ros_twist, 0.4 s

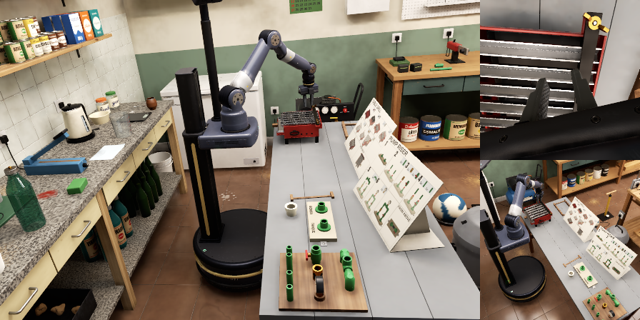R 464 363 179, -3 8 -100, 92 38 0, 32. Base. Camera 392 -1846 914, -16 88 -44, 99 12 -10

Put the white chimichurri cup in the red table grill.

twist: {linear: {x: -0.088, y: -0.216, z: 0.000}, angular: {x: 0.23, y: 0.04, z: -0.61}}
gripper: {position: 0.072}
cmd_vel: {linear: {x: 0.000, y: 0.000}, angular: {z: 0.000}}
